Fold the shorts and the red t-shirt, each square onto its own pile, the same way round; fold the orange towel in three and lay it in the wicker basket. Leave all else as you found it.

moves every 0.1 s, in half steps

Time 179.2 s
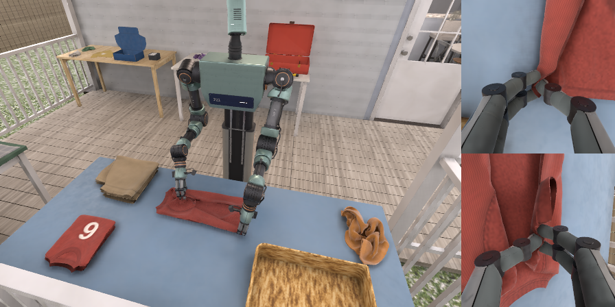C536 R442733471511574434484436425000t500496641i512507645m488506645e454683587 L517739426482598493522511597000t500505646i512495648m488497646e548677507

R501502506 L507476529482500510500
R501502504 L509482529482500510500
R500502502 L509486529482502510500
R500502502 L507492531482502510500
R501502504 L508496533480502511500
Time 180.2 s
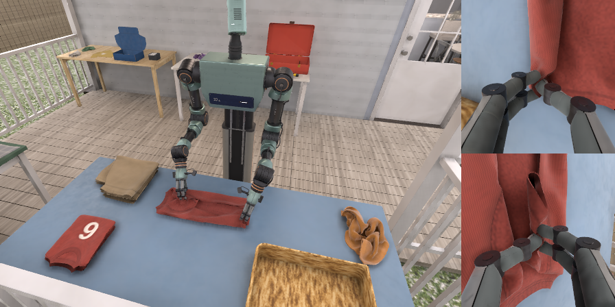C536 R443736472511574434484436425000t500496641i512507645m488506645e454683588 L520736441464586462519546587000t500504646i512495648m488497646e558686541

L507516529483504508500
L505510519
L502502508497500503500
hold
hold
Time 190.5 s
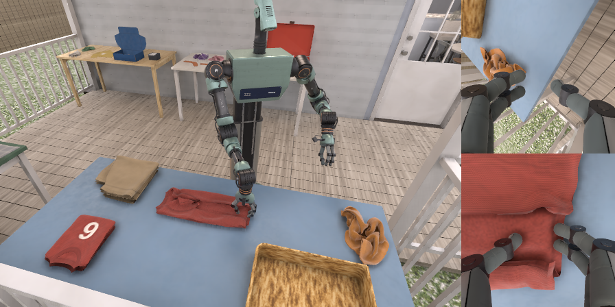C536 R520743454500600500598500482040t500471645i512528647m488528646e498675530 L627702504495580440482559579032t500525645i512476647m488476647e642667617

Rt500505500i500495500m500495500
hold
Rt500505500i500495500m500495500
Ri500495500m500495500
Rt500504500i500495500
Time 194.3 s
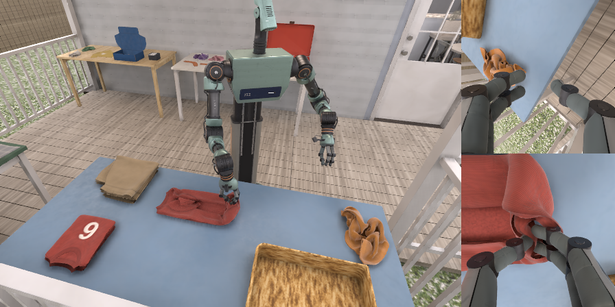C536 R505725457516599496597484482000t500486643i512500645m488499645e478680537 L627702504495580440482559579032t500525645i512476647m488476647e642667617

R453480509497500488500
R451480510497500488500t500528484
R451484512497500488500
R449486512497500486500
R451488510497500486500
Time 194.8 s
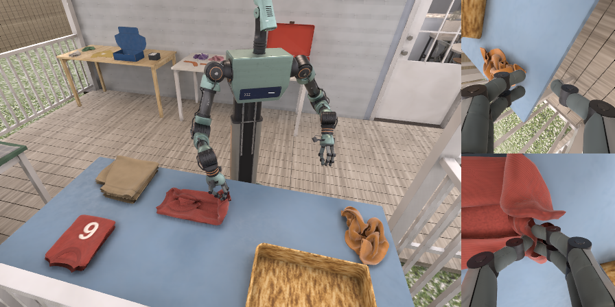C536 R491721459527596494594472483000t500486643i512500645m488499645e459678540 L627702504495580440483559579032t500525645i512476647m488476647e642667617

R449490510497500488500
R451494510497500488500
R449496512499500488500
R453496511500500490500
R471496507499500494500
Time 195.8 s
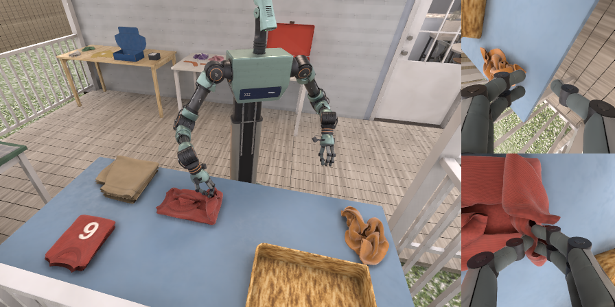C536 R478719462538592492591461484000t500487643i512500645m488499645e439671544 L627702504495580440482559579032t500525645i512476647m488476647e642667617

hold
R499498502
hold
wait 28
R497498503500500498500
R479500505499500496500
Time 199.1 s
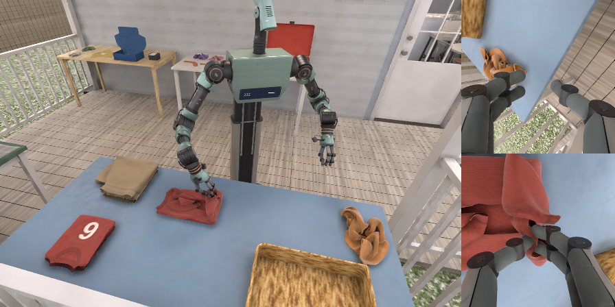C536 R477719462538592492591461484000t500487643i512500645m488499645e438670544 L627702504495580440483559579032t500525645i512476647m488476647e642667617

R459500510498500492500
R447502512498500490500
R446502513498500490500
R447502510498500490500
R449502510498500490500
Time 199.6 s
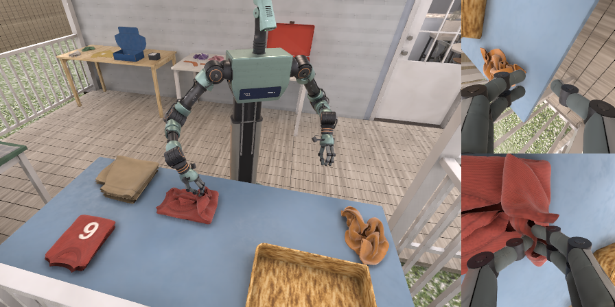C536 R465720464545589490587454484000t500487643i512500645m488499645e426662548 L626702504495580440483559579032t500525645i512476647m488476647e642667617

R449504510498500490500
R447506512498500490500
R449506512498500490500
R449508510496500493500
R449510510496500493500
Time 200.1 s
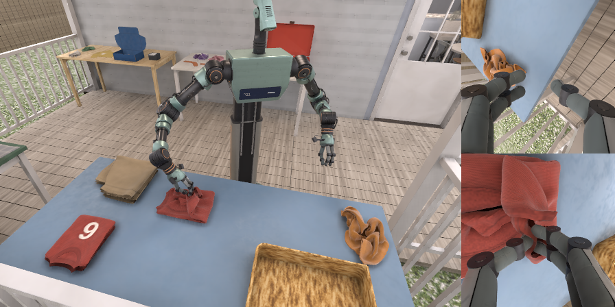C536 R451722466553584488583446485000t500487643i512500645m488499645e418654550 L626702504495580440483559579032t500525645i512476647m488476647e642667617

R449512512498500490500
R451514512498500490500
R451516510498500492500
R453516509499500494500
R455520511499500494500
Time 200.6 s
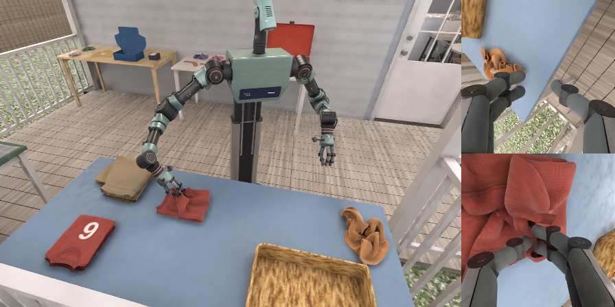C536 R438726468559580487579440486000t500487643i512500645m488500645e417652550 L626702504495580440483559579032t500525645i512476647m488476647e642667617

R455522511498500492500
R459524510498500492500
R477514506
hold
hold
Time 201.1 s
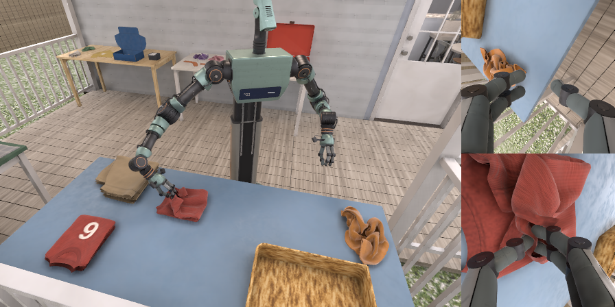C536 R430731470563576486575436487000t500487643i512500645m488500645e420654546 L626702504495580440483559579032t500525645i512476647m488476647e642667617

R500496502
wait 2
R500498502
Rt500520489i500486491m500487492
R500498502t500501498i500508499m500509500
Rt500484502i500524501m500528502
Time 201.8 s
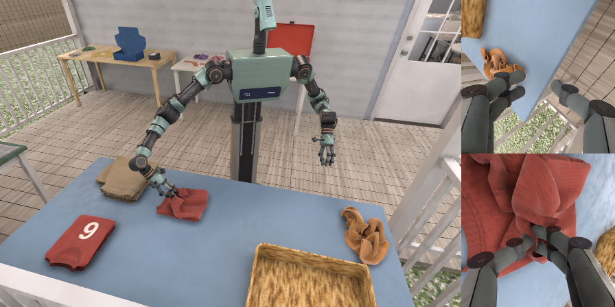C536 R430731470563577486576436487000t500487643i512501645m488501645e420654546 L626702504495580440483559579032t500525645i512476647m488476647e642667617

Rt500479503i500531502m500528502
Rt500478503i500529501m500527501
Rt500490501i500515500m500514500
Rt500498500m500506500
hold
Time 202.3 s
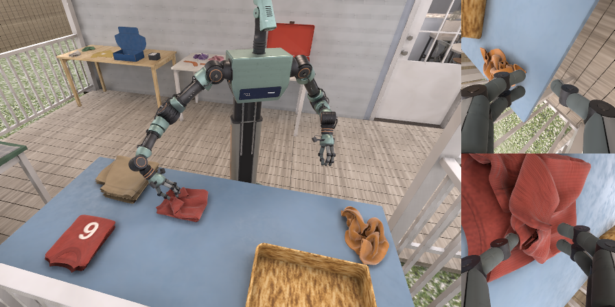C536 R430731470563577486576436487049t500466646i512532646m488532646e420654546 L626702504495580440483559579032t500525645i512476647m488476647e642667617

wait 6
R503496503
hold
hold
hold
hold
hold
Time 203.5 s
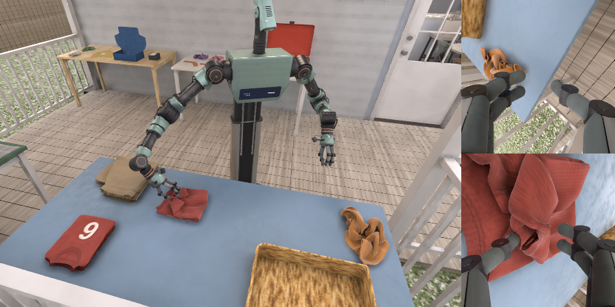C536 R431730470563577486576436487048t500467646i512532646m488532647e419654547 L626702504495580440483559579032t500525645i512476647m488476647e642667617

R477492506500500502500
R455484511
R452472513501500504500
R462462511501500506500
R479456507504500516500
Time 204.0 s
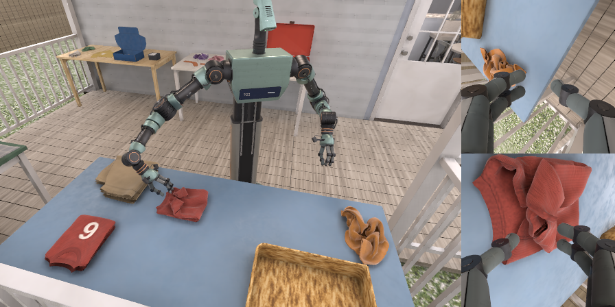C536 R421724472560579487578439486048t500467646i512532646m488532647e416649547 L626702504495580440483559579032t500525645i512476647m488476647e642667617

R499454502505500521500
R522458499506500525500
R538460495504500526500
R550466494506500525500
R556474493506500525500
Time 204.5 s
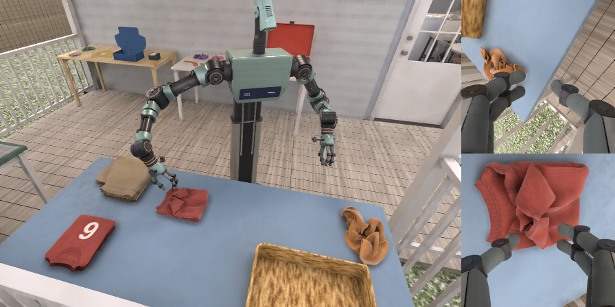C536 R428715471539592492590460484048t500467646i512532646m488532647e407635551 L627702504495580440483559579032t500525645i512476647m488476647e642668617

R557482491506500523500
R559488490505500521500
R561492490505500519500
R559496488503500520500
R559500488502500518500
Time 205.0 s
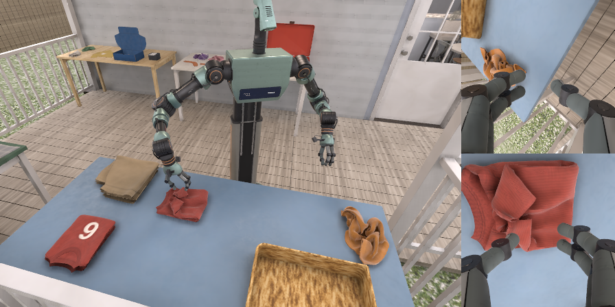C536 R443714468521598495596479483048t500467646i512532646m488532647e414647549 L626702504495580440483559579032t500525645i512476647m488476647e642668617

R557504491504500516500
R557508491504500516500
R559510490504500516500
R557514491503500514500
R557516491503500514500
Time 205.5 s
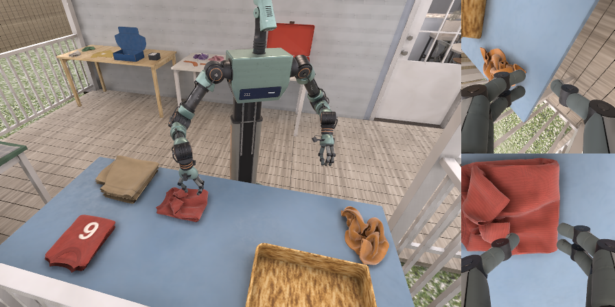C536 R458717465508600499598492482048t500467646i512532646m488532647e433666543 L627702504495580440483559579032t500525645i512476647m488476647e642667617

R555518491501500514500
R552520492501500514500
R532514497502500510500
hold
hold
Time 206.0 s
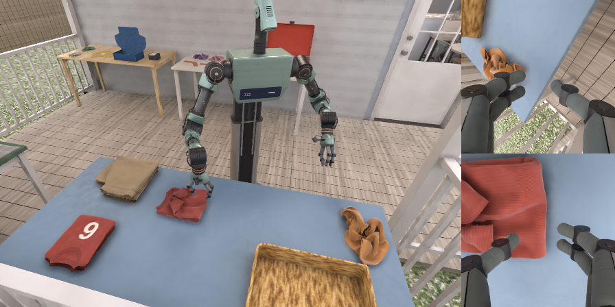C536 R467720463500600500598500482048t500467646i512532646m488532647e450675540 L627702504495580440482559579032t500525645i512476647m488476647e642667617

hold
hold
hold
hold
R498498500
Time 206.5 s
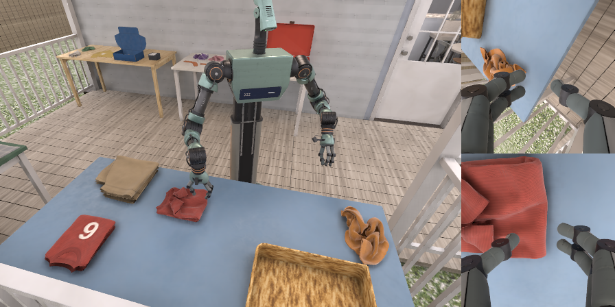C536 R467720463500600500598500482048t500467646i512532646m488532647e450675540 L627702504495580440483559579032t500525645i512476647m488476647e642667617

hold
hold
hold
R502516501500500502500t500501500m500499500
R504536501501502506500t500509498i500494499m500493499
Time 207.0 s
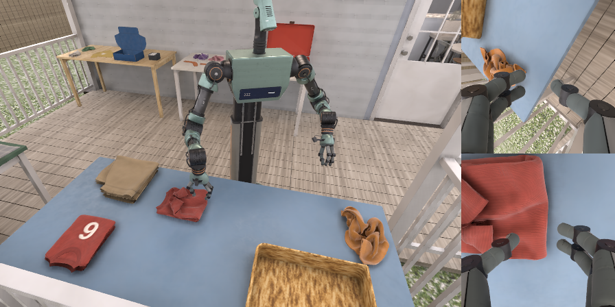C536 R467723463499600500598501482047t500468646i512532646m488532647e450675540 L627702504495580440483559579032t500525645i512476647m488476647e642667617

R504544501502504508500t500503500i500497500m500497500
R504544499500502508500t500508498i500494499m500494499
R504544499499502506500t500517495i500486497m500486497
R502544501501502504500t500499501i500499501m500500501
R500544502t500494502m500503501
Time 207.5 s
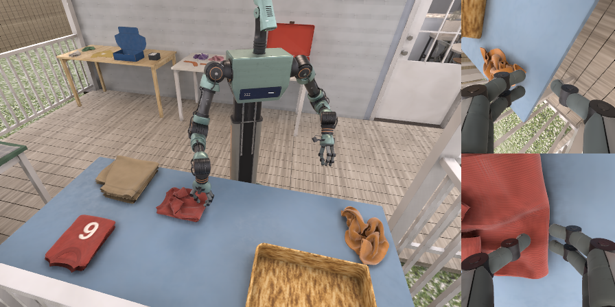C536 R467735463494600502598507480027t500479644i512523645m488522646e458678540 L627702504495580440482559579032t500525645i512476647m488476647e642667617

R499542502
R500534502
R500524502
R498516500
R498510500
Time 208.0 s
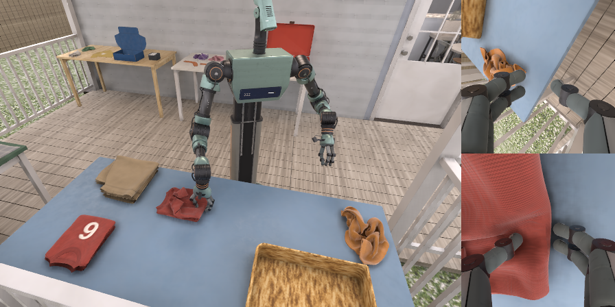C536 R467742463493600502598507480039t500471645i512527647m488527646e460679540 L627702504495580440483559579032t500525645i512476647m488476647e642667617

R499506502
Ri500501500
R500504502500500500500
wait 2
R499502502i500502500m500501500
hold
Rt500504500i500496500m500496500
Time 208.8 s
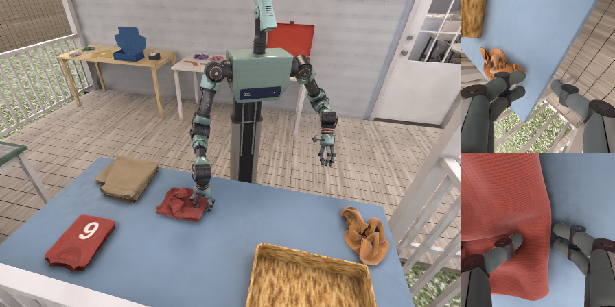C536 R467742462493600501598507480039t500471645i512528646m488527646e461679540 L627702504495580440482559579032t500525645i512476647m488476647e642667617

Rt500505500
hold
Rt500505500i500495500m500495500
Rt500505500i500495500
Rt500505500m500496500
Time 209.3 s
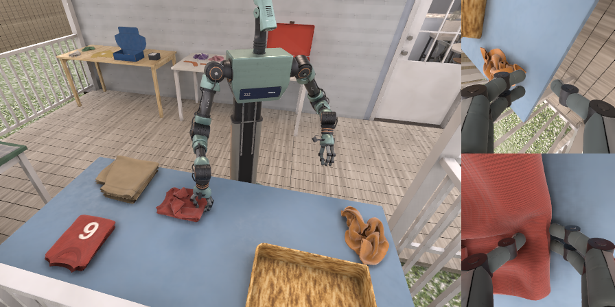C536 R467742462493600501598507480028t500476646i512521646m488521646e461679540 L627702504495580440483559579032t500525645i512476647m488476647e642667617

Rt500505500i500495500m500495500
Rt500505500i500495500
Rt500506500i500495500m500495500
Rt500501500i500495500m500495500
R501504504i500495500m500495500
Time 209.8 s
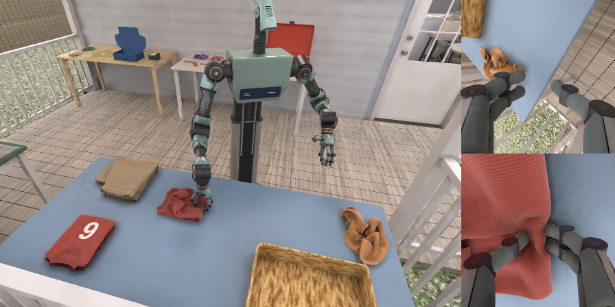C536 R467742462493600501598508480020t500478646i512515647m488515647e461679540 L627702504495580440483559579032t500525645i512476647m488476647e642667617

Ri500495500m500495500
Ri500495500m500495500
Ri500495500m500495500
Ri500494500m500495500
Ri500494500m500495500
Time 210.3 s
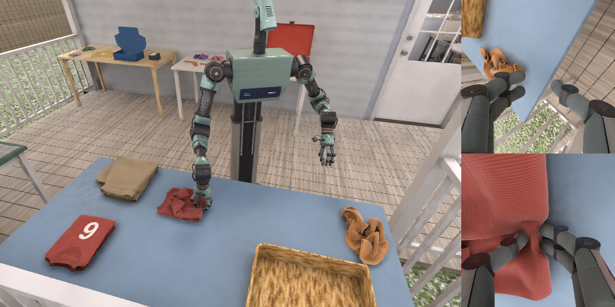C536 R467742462493600501598507480014t500478646i512508647m488508647e461679540 L627702504495580440482559579032t500525645i512476647m488476647e642667617

Ri500494500m500495500
Ri500494500m500495500
Ri500494500m500494500
Rt500502499i500498499m500499499
Rt500516495i500489495m500490495
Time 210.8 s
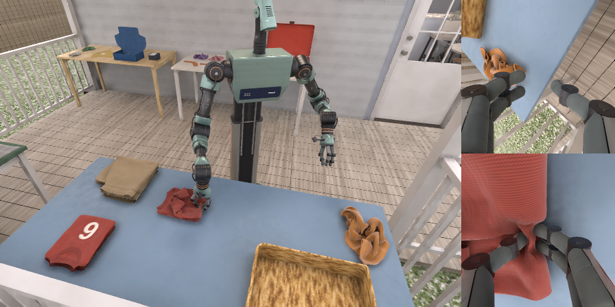C536 R467742462493600501598507480008t500478646i512502647m488503647e461679540 L627702504495580440482559579032t500525645i512476647m488476647e642667617

Rt500528487i500481488m500481489
Rt500534481i500475484m500475485
hold
Rt500530483
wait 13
R497476503499500496500
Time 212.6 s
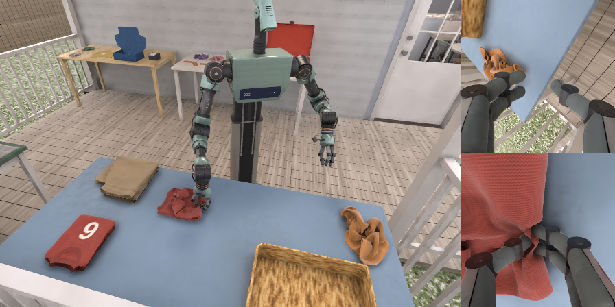C536 R467743463493600501598507480000t500485643i512499645m488499644e461679540 L627702504495580440483559579032t500525645i512476647m488476647e642667617

R492452502498500492500
R488440501496500491500
R486440501496500491500
R486438503496500493500
R484440504496500493500
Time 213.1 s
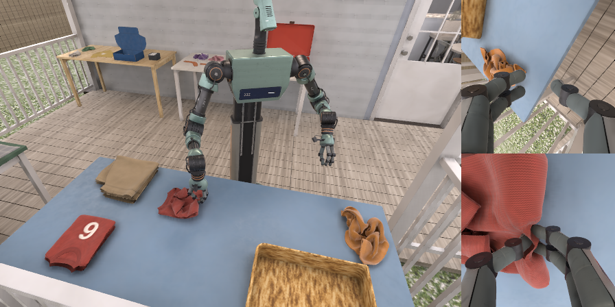C536 R465731463499600499598500479000t500485643i512499645m488499644e450676542 L627702504495580440483559579032t500525645i512476647m488476647e642667617

R481442505496502491500
R476444504494504491500
R473446498491504490500
R473444492489506488500
R475444489489506488500
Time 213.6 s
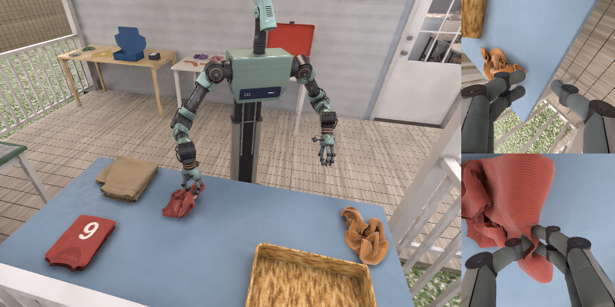C536 R459714462508599491597490477000t500485643i512499645m488499644e434667543 L627702504495580440483559579032t500525645i512476647m488476647e642667617

R481446488487508489500
R484444485487510487500
R489444486489510486500
R493442487488514484500
R498446490490518484500
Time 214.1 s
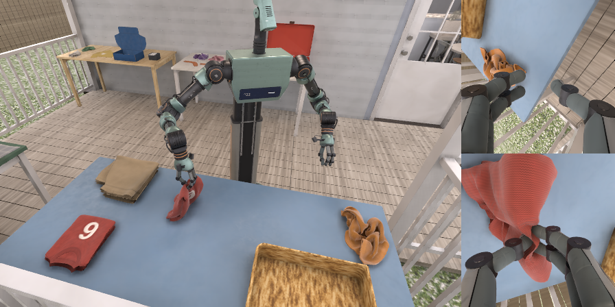C536 R455702458517597481593478471000t500485643i512499645m488499645e419652544 L627702504495580440483559579032t500525645i512476647m488476647e642667617

R500458492496522484500t500528484
R503472495501526487500
R502482491502528489500
R502486489500528492500
R502484481499528494500
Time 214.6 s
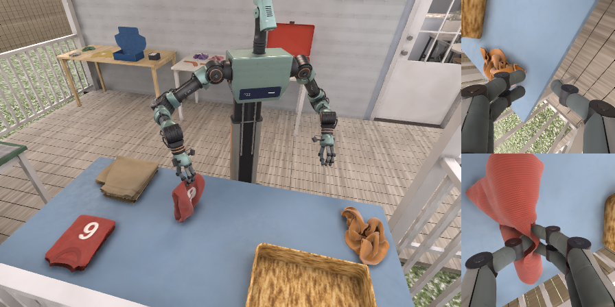C536 R456693455523594473580466450000t500485643i512499645m488499645e414645544 L627702504495580440483559579032t500525645i512476647m488476647e642667617

R504480474497530495500
R505478470495530495500
R505476468493528496500
R504474464492528494500
R506474464490528494500
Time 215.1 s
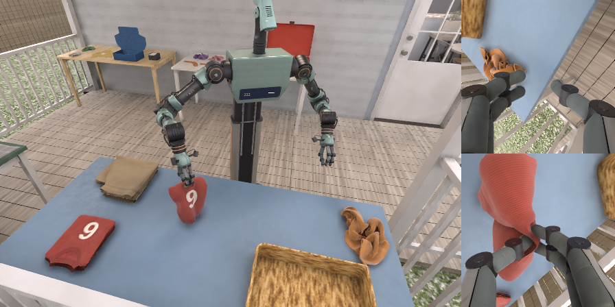C536 R457688446520591464562460433000t500485643i512499645m488499645e418649541 L627702504495580440483559579032t500525645i512476647m488476647e642667617

R507472461490528494500
R509470461491528496500
R510472463493528496500
R510472463490528494500
R512472462490530494500
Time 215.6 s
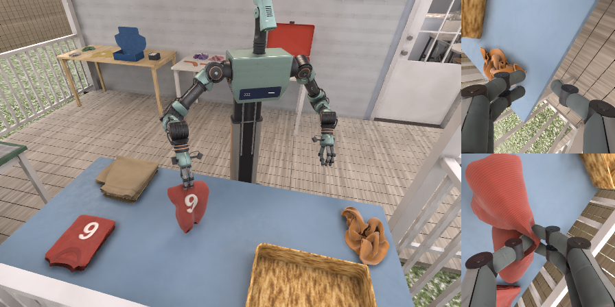C536 R459681435514587453541452423000t500485643i512499645m488499645e427656534 L627702504495580440483559579032t500525645i512476647m488476647e642667617

R514470464492530494500
R516470465494528493500
R517472467492528494500
R520472471494528493500
R522470472494528493500
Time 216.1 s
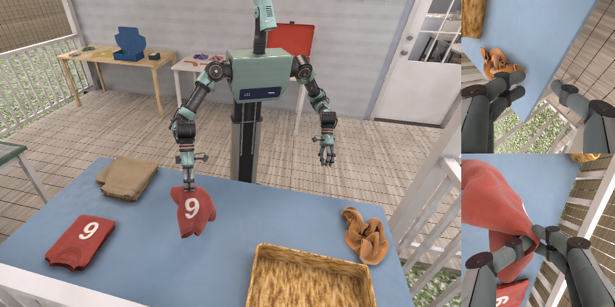C536 R463674425505583445517445418000t500485643i512499645m488499645e440661525 L627702504495580440483559579032t500525645i512476647m488476647e642667617

R527470473494528493500
R527474475496528493500
R517482486
R505492497500506498500
hold
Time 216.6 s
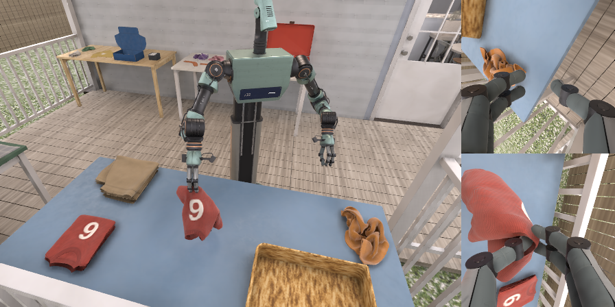C536 R468669420499582443499443418000t500485643i512499645m488499645e451663519 L627702504495580440482559579032t500525645i512476647m488476647e642667617

hold
hold
hold
hold
hold
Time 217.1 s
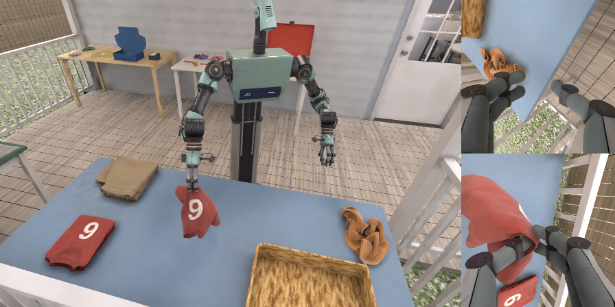C536 R467669420499582443499443418000t500485643i512499645m488499645e451663519 L627702504495580440483559579032t500525645i512476647m488476647e642667617

hold
hold
hold
hold
hold
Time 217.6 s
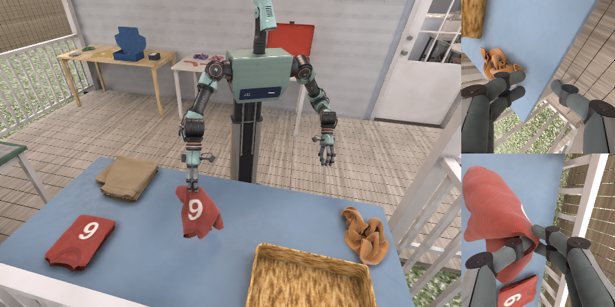C536 R467669420499582443499443418000t500485643i512499645m488499645e451663519 L627702504495580440483559579032t500525645i512476647m488476647e642667617

hold
hold
hold
hold
hold
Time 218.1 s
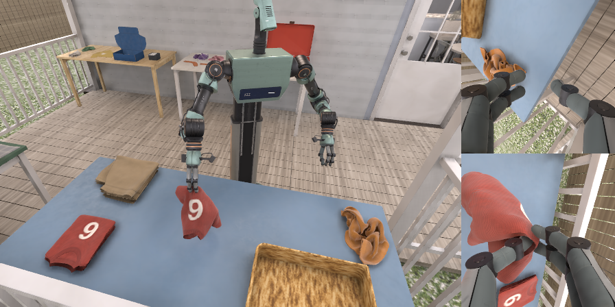C536 R467669420499582443499443418000t500485643i512499645m488499645e451663519 L627702504495580440483559579032t500525645i512476647m488476647e642667617

hold
hold
hold
hold
hold
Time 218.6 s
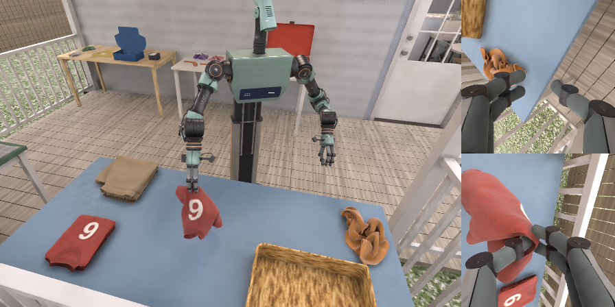C536 R467669420499582443499443418000t500485643i512499645m488499645e451663519 L627702504495580440483559579032t500525645i512476647m488476647e642667617

hold
hold
hold
hold
hold
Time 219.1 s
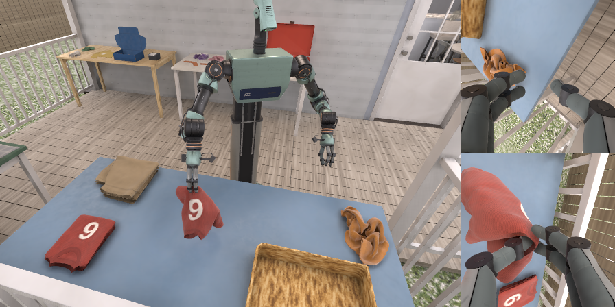C536 R467669420499582443499443418000t500485643i512499645m488499645e451663519 L627702504495580440483559579032t500525645i512476647m488476647e642667617

hold
hold
hold
hold
hold
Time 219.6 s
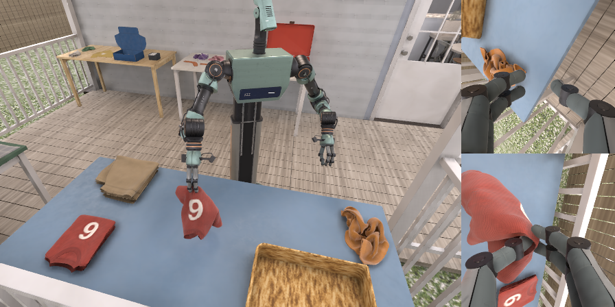C536 R467669420499582443499443418000t500485643i512499645m488499645e451663519 L627702504495580440483559579032t500525645i512476647m488476647e642667617

hold
hold
hold
hold
R492512485500506500500
R486526466500514500500
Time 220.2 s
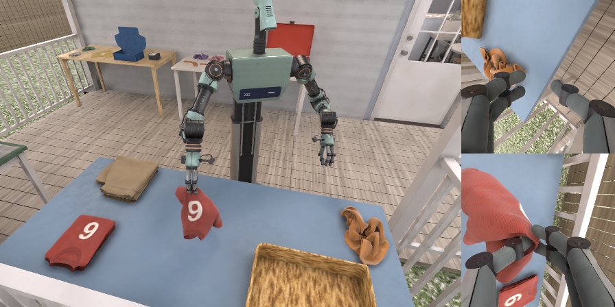C536 R466671418498582443497443418000t500485643i512499645m488499645e451663518 L627702504495580440483559579032t500525645i512476647m488476647e642667617

R484534459500518500500
R482536459498518500500
R482540465498520500500
R483542471500524500500
R486546485500520500500
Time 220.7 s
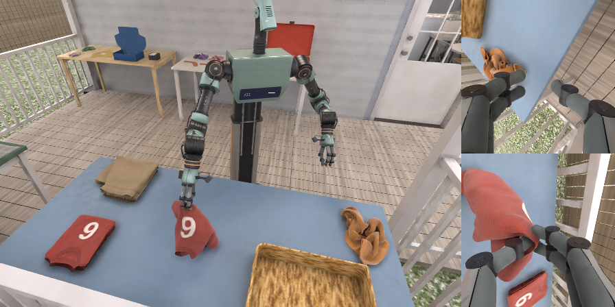C536 R462682408487582445482443420000t500485643i512499645m488499644e459663514 L627702504495580440483559579032t500525645i512476647m488476647e642667617

R487550499498514500500
R492546520
R496542536
R501536547
R504532552
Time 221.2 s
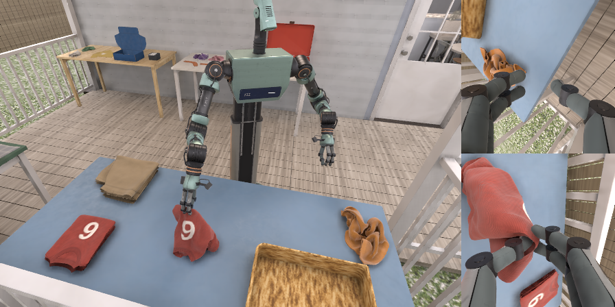C536 R461694414485582444479442421000t500485643i512499645m488499644e458668521 L627702504495580440483559579032t500525645i512476647m488476647e642667617

R509530553498500500500
R509528553496502501500
R509526553496500501500
R510524553496500501500
R509526555496500501500
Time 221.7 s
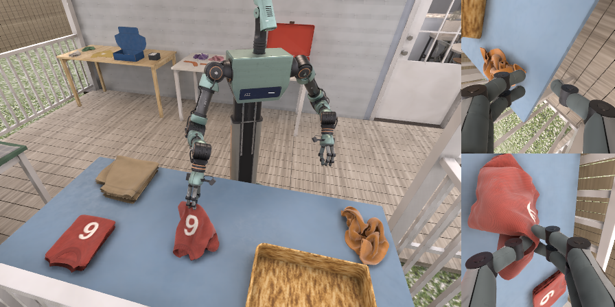C536 R463702428484580442479440423000t500485643i512499645m488499644e455675536 L627702504495580440483559579032t500525645i512476647m488476647e642667617

R509526555
R511526555496500501500
R510528553
R510528553496500501500
R510528551496500501500
